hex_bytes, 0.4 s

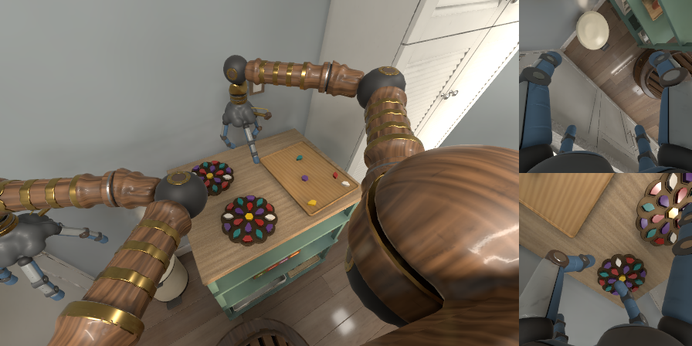R -72 514 669, 0 100 0, -91 0 -42, 59, tips 0 -40 179, 146 0 158, 0 39 179, -146 0 157. L -580 593 225, 0 100 0, 85 0 53, 195, tips 0 110 179, 110 0 179, 0 -110 179, -110 0 179. Base. Head -32 46. Camera 713, 0 72 69, 100 0 0

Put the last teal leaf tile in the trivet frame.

done
